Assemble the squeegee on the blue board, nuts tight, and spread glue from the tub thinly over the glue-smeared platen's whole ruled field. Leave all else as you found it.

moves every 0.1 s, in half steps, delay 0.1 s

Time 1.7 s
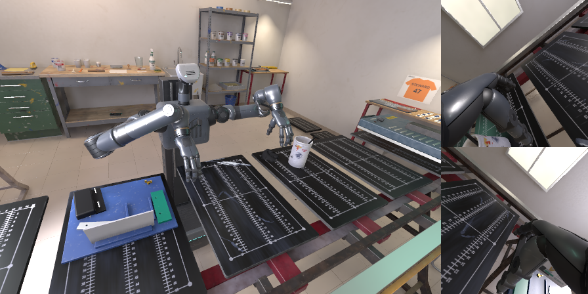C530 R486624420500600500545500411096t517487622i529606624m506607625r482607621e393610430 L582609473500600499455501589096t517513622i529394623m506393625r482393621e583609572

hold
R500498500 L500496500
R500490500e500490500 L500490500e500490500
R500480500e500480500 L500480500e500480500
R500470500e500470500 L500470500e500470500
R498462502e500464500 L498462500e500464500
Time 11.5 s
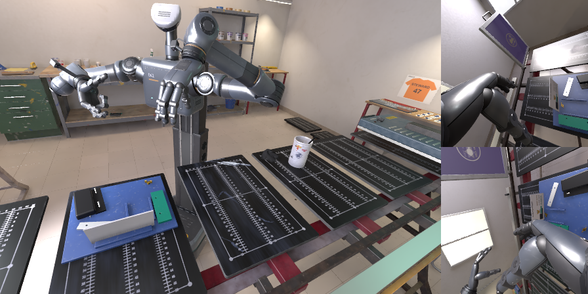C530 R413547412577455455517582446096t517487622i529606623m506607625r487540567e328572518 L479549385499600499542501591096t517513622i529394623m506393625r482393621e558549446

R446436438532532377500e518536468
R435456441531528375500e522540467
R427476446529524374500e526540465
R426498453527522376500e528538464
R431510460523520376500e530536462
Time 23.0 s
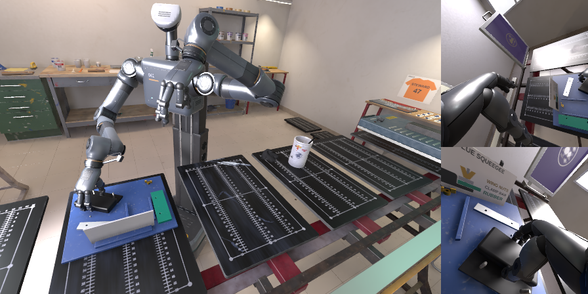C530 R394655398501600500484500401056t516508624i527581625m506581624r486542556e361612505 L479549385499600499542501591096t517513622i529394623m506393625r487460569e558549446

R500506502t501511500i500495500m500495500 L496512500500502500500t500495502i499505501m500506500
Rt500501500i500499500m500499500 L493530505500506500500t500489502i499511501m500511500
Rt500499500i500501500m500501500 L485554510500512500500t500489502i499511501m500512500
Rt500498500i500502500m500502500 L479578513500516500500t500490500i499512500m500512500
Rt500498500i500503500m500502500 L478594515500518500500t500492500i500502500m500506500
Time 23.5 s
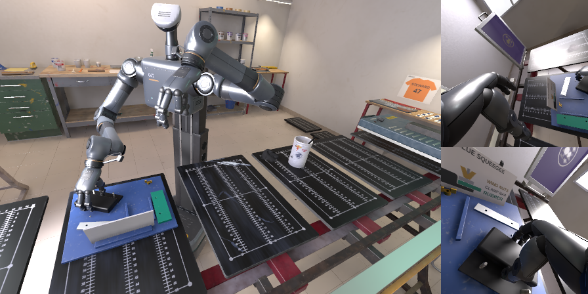C530 R395655398501600500484500401060t516506624i527582625m506582624r486542556e361612505 L477558386499600499548501588081t517503624i528405625m506404625r487460567e558558447

Rt500498500i500503500m500503500 L476598515500520500500t500489501i500505501m500505500r500500499
R498500502t501492500i501510500m500510500r500499504 L474598515500522500500t500499500i500502500m500502500r500499500
R498492502t501491500r500499505 L474600517502522500500t500497500m500504500
R498478500t501494500r500499505 L474598517502520500500t500500499i500502499
R500464500t500501500r500499506 L474598517500520500500t500493500i500502500m500505500
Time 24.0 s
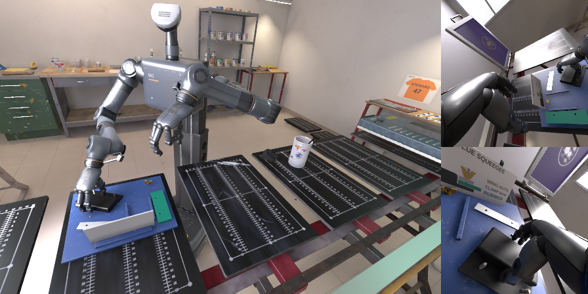C530 R394654398501600500483500401078t517497624i528592625m506592625r487541560e361611505 L470585390500600500564500577067t517495624i527411625m506411625r487459567e559571452

R494466497500496500500t500507500i499495500m500493500r500499506 L474598519498520500500t501474497i499513500m500514498r500500497
R481478494500490500500t500512500i499489500m500488500 L476598517500520502500t500501500i500501500m500499500r500501500
R466490488500480502500t500512500i499489500m500488500 L476598517500520502500m500496500
R451496482500472500500t500512500i499489500m500488500 L474598517500520500500
R443500479502466500500t500511500i499489500m500488500 L474598515500520500500
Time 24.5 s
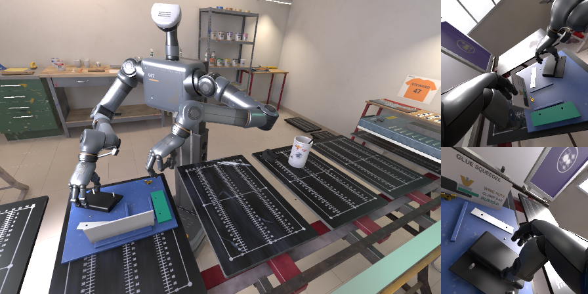C530 R389648396500600500495500400056t517509624i527582625m506581625r487540566e355607504 L463612395500600500577500563059t517490624i527414625m506414624r487460567e559580456

R439500479500464500500t500510500i499488500m500488500 L474598515500520500500
R439500479500464500500t500510500i499489500m500495500 L476596517500520500500
R441498479500464500500t500509500i499494500m500495500 L478592517500520502500
R441498479500464500500t500501499i500497499 L480578515500516502500
R441500479500466500500t500507498i500494498m500493498r500500498 L485558510500512500500
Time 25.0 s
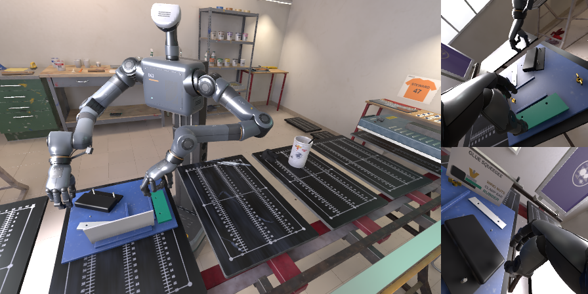C530 R373648390500600500528500404028t517523624i525568625m506569625r487540566e347596500 L456639399500600500588500548064t517494624i527413625m506413624r487460567e555589456

R441498479500466500500t500503500i500499500m500499500r500500501 L493534505
R443498479500466500500t500504500i500498500m500498499r500499500 L496512502500502500500
R454504483500470500500t501509498i500496499m500496499r500500498
R471514491500480500500t500499500i500501500m500501500r500500501
R485514496500490500500t500499501m500502501r500500501
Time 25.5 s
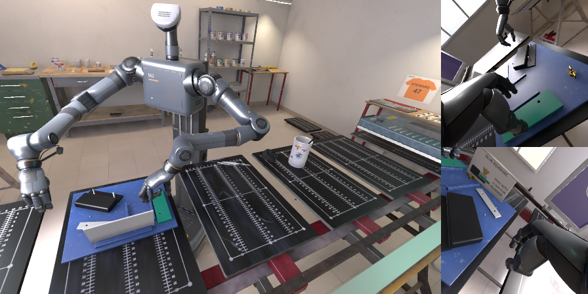C530 R359649385500600500555500417016t517530622i525563624m506563623r487540565e348589491 L455645400500600500590500544064t517494624i527413625m506413624r487460567e553591456

R496506498
hold
hold
hold
L500520500496500502500
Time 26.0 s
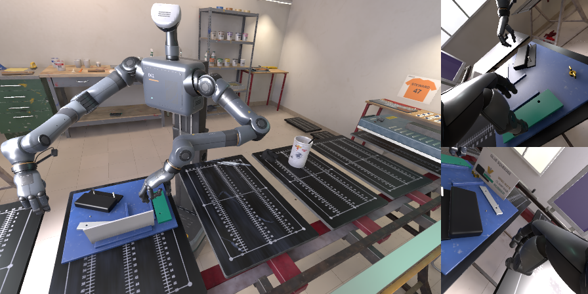C530 R358650384500600500557500418022t517527624i525566624m506566625r487540567e349589490 L455645400500600500590500544064t517494624i527413625m506413624r487460567e553591456

L500540500
L500544500496500502500
L500538500
L500534500
L500530500
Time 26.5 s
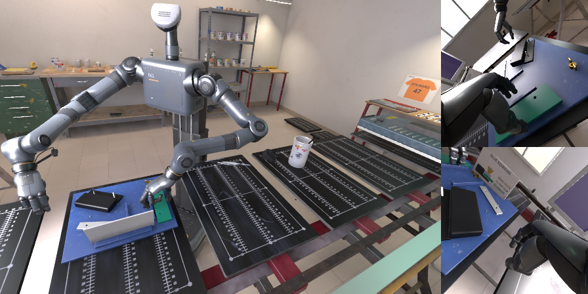C530 R358650384500600500557500418022t517527624i525566624m506566625r487540567e349589490 L455654400499600498590502544064t517494624i527413625m506413624r487460567e552596459

L500516500
Lt500499500
Lt500498500
hold
Lt500499500i500503500m500503500
Li500505500m500505500
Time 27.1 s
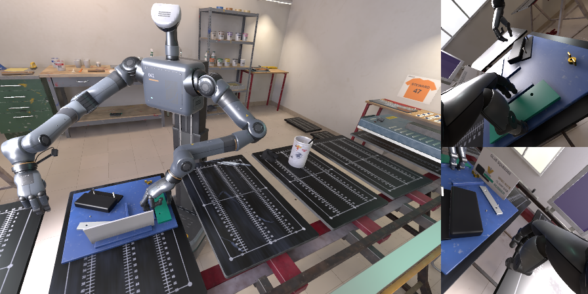C530 R358650384500600500557500418022t517527624i525566624m506566625r487540567e349589490 L455657400499600498590502544065t517495623i527414625m506413624r487460567e551596459

hold
Li500501500m500505500
L502506502t500494500i500502500m500501500
Lt501485500i500505500m500504500r500500498
Lt501478499i499509500m500507499r500500497
Lt501477498i499510499m500509498
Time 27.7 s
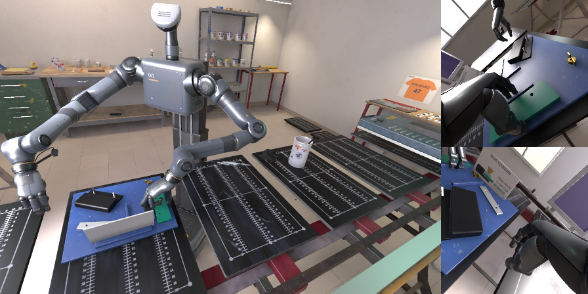C530 R358650385500600500557500418022t517527624i525566624m506566625r487540567e349589490 L455656400499600498590502544059t516492624i527417625m506417625r487460565e551596459

L502504500t502479498i499512499m500511498r500500497
L502490500t502481498i499514499m500513498r500500497
L502474500r500500497
L502460500r500500497
L500462502t501479497i499509499m500511498r500500497
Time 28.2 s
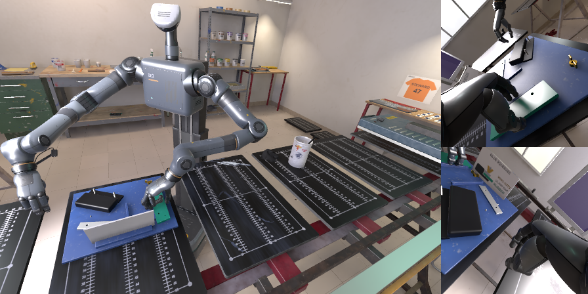C530 R358650384500600500557500418022t517527624i525566624m506566625r487540567e349589490 L455652400499600498590502544036t517481623i526429624m506428623r487460561e553594459

L496478500t501481496i499507499m500507499
Lt501488498r500499498
Lt501496500i500502500m500502501
R498502500 L496500498t500502501i500498501m500498502r500498500
Lr500499502
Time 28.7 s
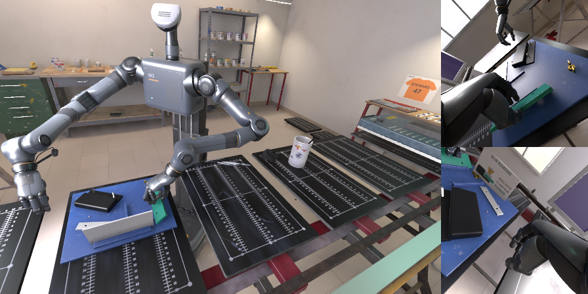C530 R358650384500600500557500418022t517527624i525566624m506566625r487540567e349589490 L455649400499600498590502544021t517472622i525435624m506434623r487459558e553593458

R500500500 L500500500t500498500i500501500m500502500r500500503
Li500503500
Lr500501502
Lt500496500i500502500m500502500
R500500498 L500500500t500496499m500502500r500500501
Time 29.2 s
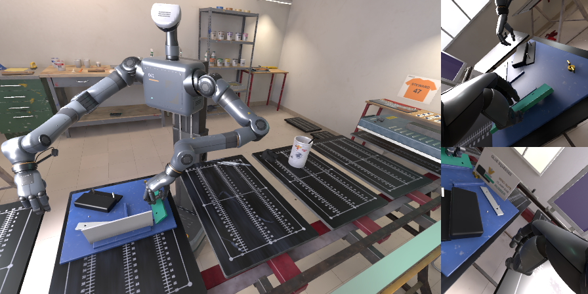C530 R358650385500600500557500418022t517527624i525566624m506566625r487540567e349589490 L455649400498600498590502544019t517472623i525437624m506436623r487459562e553593458

Lt500496499i500502499
Li500501500
Lt500505501i501493501m500493501r500500502
L500502500t500516502i502481502m500482502r500500504
Lt500522501i502477501m500477501r500501504
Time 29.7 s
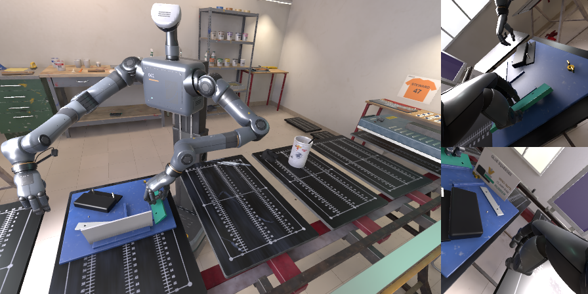C530 R358650384500600500557500418022t517527624i525566624m506566625r487540567e349589490 L455649400498600498590502544029t517476624i526431625m506430624r487459564e553593458

hold
Li501491499
Lr500500501
hold
hold
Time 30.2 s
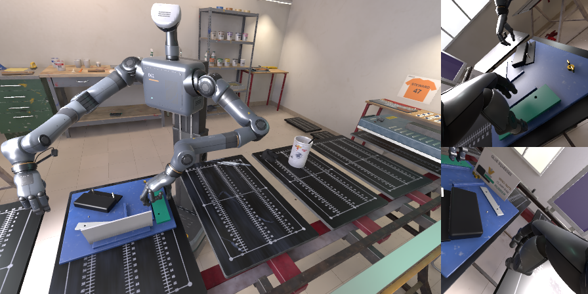C530 R358650384500600500557500418022t517527624i525566624m506566625r487540567e349589490 L455649400498600498590502544064t517493624i527413625m506413625r487460567e553593458

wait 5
L498494500
L498480500
L500472500
L500484500504500498500
R500500502 L500498498505500495500
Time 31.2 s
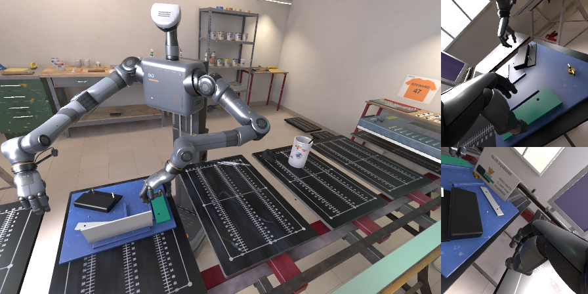C530 R358650384500600500557500418022t517527624i525566624m506566625r487540567e349589490 L455645400499600499590501544064t517493624i527413625m506413625r487460567e554591457

hold
hold
hold
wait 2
L496520498498502502500
L494538497497504504500
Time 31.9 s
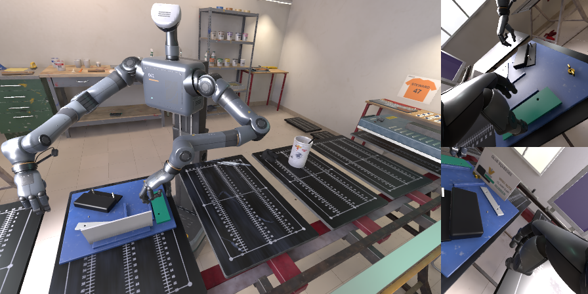C530 R358650384500600500557500418022t517527624i525566624m506566625r487540567e349589490 L455646399500600500590500544064t517493624i527413625m506413625r487460567e553592456

L494542499
L496536498
L498532500
L500528500
L500518502
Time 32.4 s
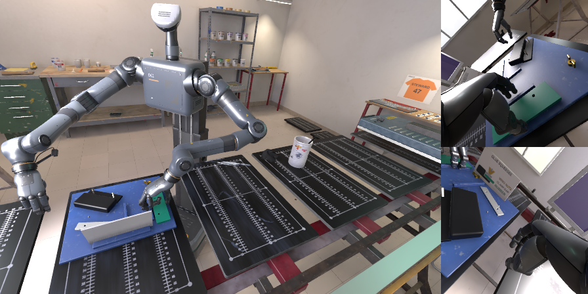C530 R358650384500600500557500418022t517527624i525566624m506566625r487540567e349589490 L454656399499600499591502542064t517494624i527413625m506413625r487460567e551596458

hold
hold
hold
R500500498 Li499505500m500505500
hold
Li499505500
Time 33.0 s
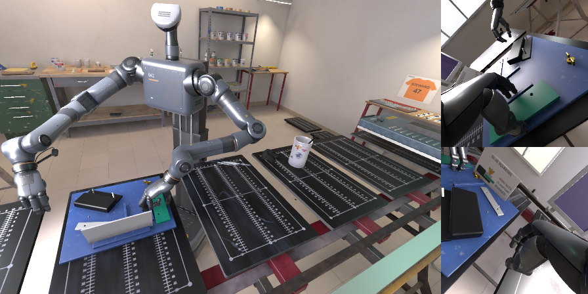C530 R358650385500600500557500418022t517527624i525566624m506566625r487540567e349589490 L453657399499600499591502542063t516495623i527415625m506415625r487460567e550596458

Li500500501m500505500
L504508500m500505500
Lt501498500m500501500
Lt501491500i500504499m500503499r500500499
R502500498 Lt501483500i499508499m500506499r500500497
Lt502477499i499511499m500510498
L504508500r500500497
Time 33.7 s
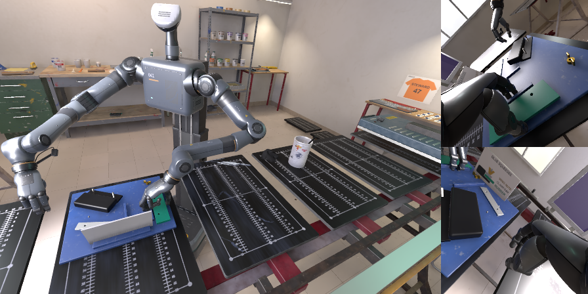C530 R358650384500600500557500418022t517527624i525566624m506566625r487540567e349589490 L453657399499600499591501542059t516493623i527417625m506417625r487460565e550596457

L504500500t502478498i499511499m500511498r500500497
L506484501i499513499m500512498r500500497
L504468500i499513498r500500497
L502456500t501484498m500512497r500500497
L500464502t501483498
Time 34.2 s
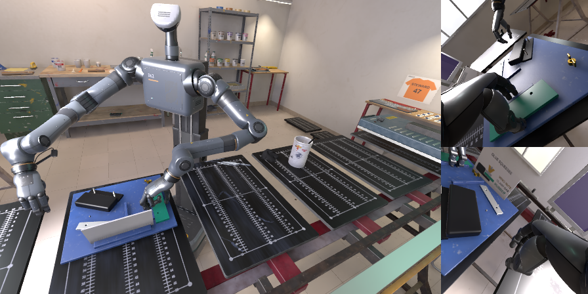C530 R358650384500600500557500418022t517527624i525566624m506566625r487540567e349589490 L454651399499600499591501542038t517482623i526428624m506427623r487460560e552594457

R498500502 L498484502t502482497i499508499m500508499r500499497
L496498498t501491499i500504501m500505501r500499498
L496502498t501498500i500501501m500502501r500498499
R498502500 Lt500501501i500498501m500498502r500499502
Lm500498501r500500503
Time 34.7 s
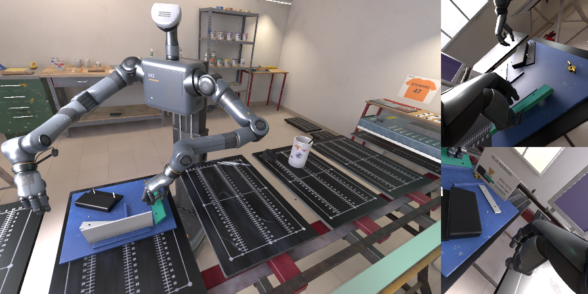C530 R358650384500600500557500418022t517527624i525566624m506566625r487540567e349589490 L454649399499600499591502542026t517476623i525433624m506433623r487458558e552593457

L498500500r500501503
Lt501494499i500503500m500503500r500501502
Lr500500502
hold
Lr500500501
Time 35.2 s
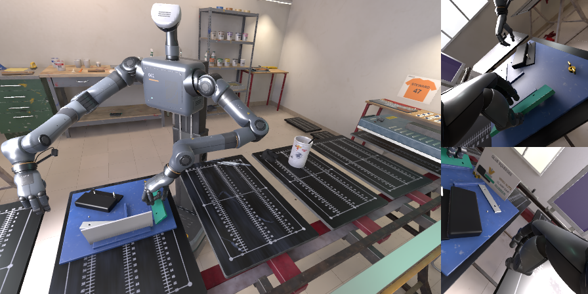C530 R358650384500600500557500418022t517527624i525566624m506566625r487540567e349589490 L454649399499600499591502542025t517476623i525435624m506435624r487459562e552593457

R502500498 L500502500m500501500
hold
Lt501494500i500501500m500502500
hold
Lt501494499i500501500
hold
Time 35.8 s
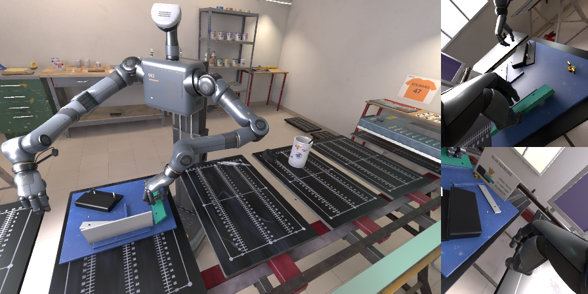C530 R358650384500600500557500418022t517527624i525566624m506566625r487540567e349589490 L454649399499600499591502542022t517475624i525436624m506437624r487459562e553593457

hold
hold
R496502500 L496500498
hold
R498500500
hold
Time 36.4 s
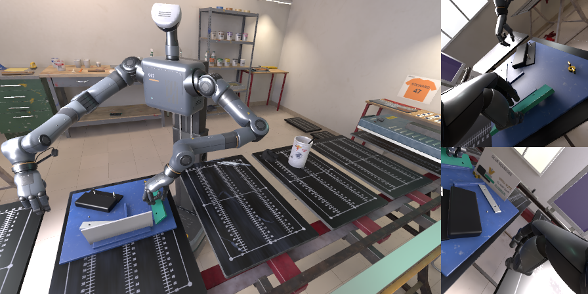C530 R358650384500600500557500418022t517527624i525566624m506566625r487540567e349589490 L454649399499600499591502542022t517475623i525436624m506437624r487459562e552593457

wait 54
L498506500
L498508500t500497500i500499500m500498500r500500501
L498510500t500501501i501494501m500493501r500501503
L498512498r500501504
L498514498t500505500i501490501m500490501
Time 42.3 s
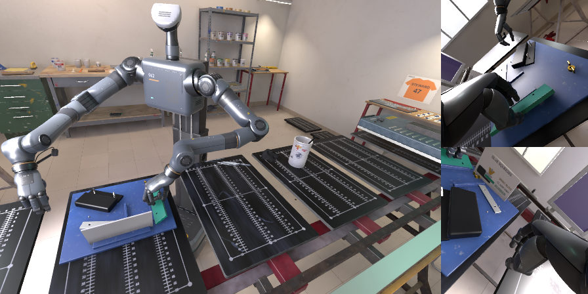C530 R358650384500600500557500418022t517527624i525566624m506566625r487540567e349589490 L454650399499600499591502542029t516478624i525433624m506433624r487460564e552593457

L498514498t500498499i500497500m500497500r500500502
L498512498t500502499i501494500m500494500
L498510500t501497499i500499500m500499500
R500500500 L500508500t501502499i501493500m500493500
L500506500t501499500i500497500m500497500
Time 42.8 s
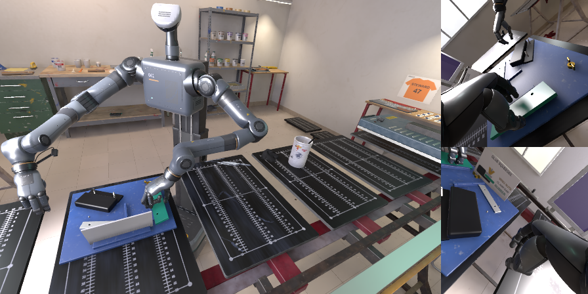C530 R358650384500600500557500418022t517527624i525566624m506566625r487540567e349589490 L454653399499600499591502542043t516485624i526426625m506426625r487460567e552595458

L500504500t501505500i501493500m500492500
L502504502t500501500i500498500m500498500
R502500500 L506502501t500506500i501493500m500493500
R502500500 L506500501t500501500i500498500m500498500
L504500502t500507500i501493500m500492500
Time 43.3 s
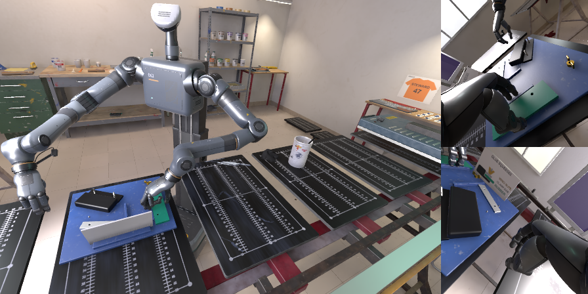C530 R358650384500600500557500418022t517527624i525566624m506566625r487540567e349589490 L455654399498600499591502542054t517489623i527418625m506418625r487460567e552594458

L500498504t500507500i501494500m500493500
L494496517500504498500
L485494530500508498500m500498500
L481494541502510500500t500501500
L477494547502512500500
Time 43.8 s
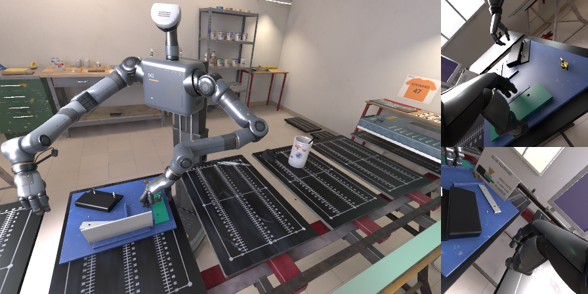C530 R358650384500600500557500418022t517527624i525566624m506566625r487540567e349589490 L453653404499600499592501539068t517496623i527411625m506410625r487460567e552594459

L476492549502512498500
L475492547502512500500
L479494541502510500500
L485496530500508500500
R498500502 L490496517
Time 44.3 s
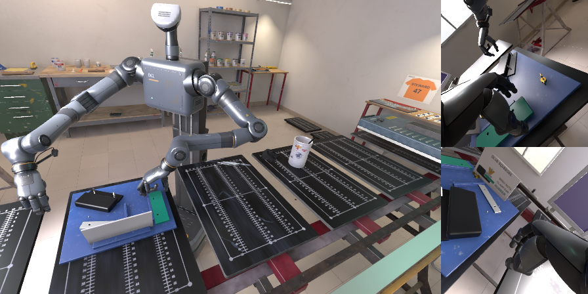C530 R358650384500600500557500418022t517527624i525566624m506566625r487540567e349589490 L447652416500600500596500529069t517496623i527411625m506411625r487460567e552596459

hold
L500500500
hold
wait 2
L500512500
L500526498
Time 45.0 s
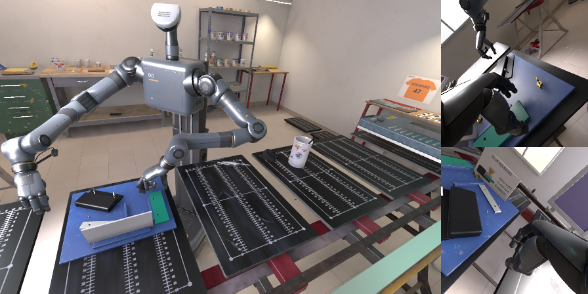C530 R358650384500600500557500418022t517527624i525566624m506566625r487540567e349589490 L446652417500600500596500528069t517496623i527411625m506411625r487460567e551596459

L500530498
L500526498500502500500
L502516498
L502508500
hold
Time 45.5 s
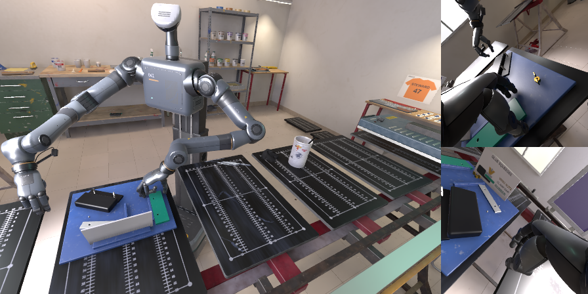C530 R358650385500600500557500418022t517527624i525566624m506566625r487540567e349589490 L446657417499600499596501527068t517496623i527411625m506412624r487460567e550598460

R502502496
Lm500498500
hold
R498500500 Lt500496500i500501499m500502500
Lt500491500i499507500m500509501
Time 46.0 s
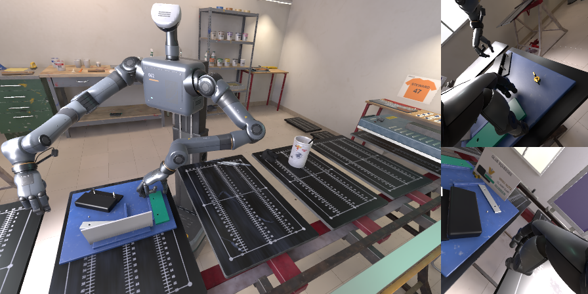C530 R358650384500600500557500418022t517527624i525566624m506566625r487540567e349589490 L446657417499600499596501527068t517496623i527411625m506411624r487460567e550598460

Lt500487500i499512500m500512501
Lt500487500i499512500
R502500498 Lt500489500i500505500m500511500
Lt500501500i500504500m500506500
Lm500506499
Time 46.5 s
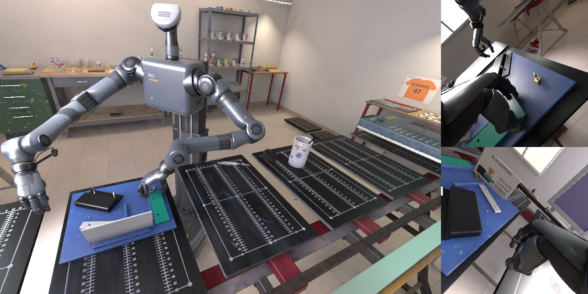C530 R358650384500600500557500418022t517527624i525566624m506566625r487540567e349589490 L446657416499600499596501527051t517488624i526423625m506419625r487460567e550598459

Lm500506499
Lt501493500i500503500m500504499r500500499
Lt501485499i500506499m500505499r500500497
L506508501t501479497i499509498m500507498
L506502501r500500497
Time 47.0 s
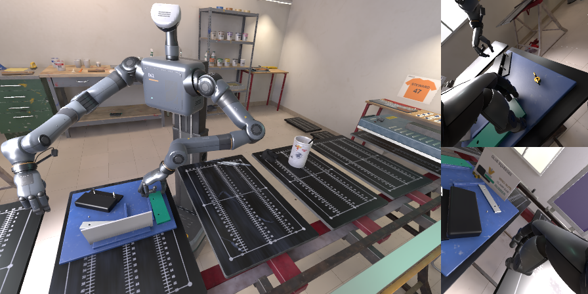C530 R358650384500600500557500418022t517527624i525566624m506566625r487540567e349589490 L446657417500600500596500527045t517487624i526426625m506423624r487460565e550598459

L506498503t502479497i499508499m500511498r500500497
R498500500 L509496509t502481497m500514497r500500497
L516496516t501485498i500505500m500514497r500500497
L518500518t501488498i500503500m500510498r500500497
L516502514t501493499i500499500m500507499
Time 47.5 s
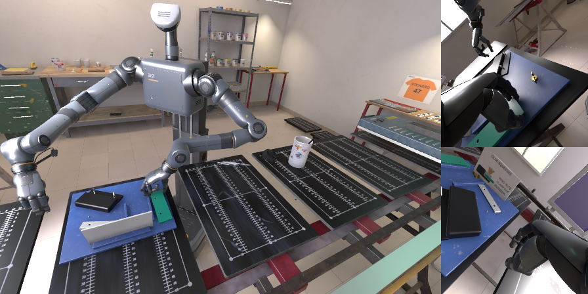C530 R358650384500600500557500418022t517527624i525566624m506566625r487540567e349589490 L449656419500600500596500527039t516482624i526431624m506422625r487460561e554595462

Lt501497499i500498500m500505499r500499498
L502502502i500497500
Lt500497500m500505499r500499500
Lt500495500i500499500m500507499r500499502
Li500501500r500500501
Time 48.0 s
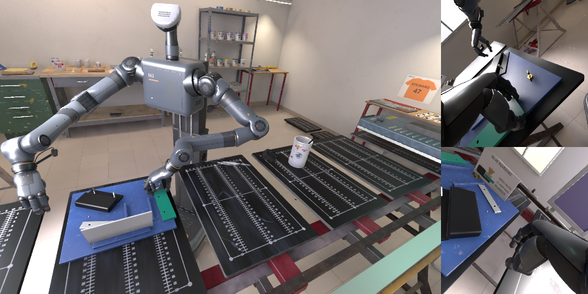C530 R358650384500600500557500418022t517527624i525566624m506566625r487540567e349589490 L451657420500600500596500527043t517485624i526429624m506422625r487459559e555595463

Lt500498500i500501500m500502500
Lt500500499i500499500m500499500r500501499
Lt500501500m500498500r500500499
Lt500502500i500497500m500497500
Lt500502500i500497500m500496500
Lt500505500i501491500m500493500r500500501
Lt500509500i501485500m500487500r500501504
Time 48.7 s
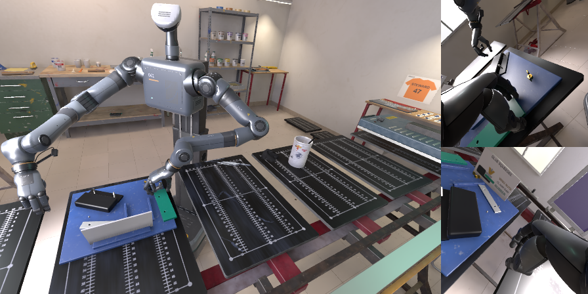C530 R358650384500600500557500418022t517527624i525566624m506566625r487540567e349589490 L451657420500600500596500527049t517488623i526425624m506419624r487459559e555595463

Lt500507500m500486500r500501506
Lm500488500r500501506
Li500497500r500500504
hold
Lr500500501
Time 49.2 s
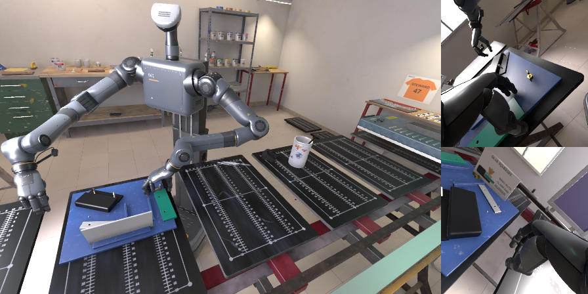C530 R358650384500600500557500418022t517527624i525566624m506566625r487540567e349589490 L451657420500600500596500527070t516495623i527412624m506405624r487460566e555595463

Lm500499500r500500501
Lm500501500
Lm500502500
L500498500m500503500
L500490500m500503500
R502500500 L500480500m500504500
L500470500m500504500
L502464496500498498500t500497500i500502500
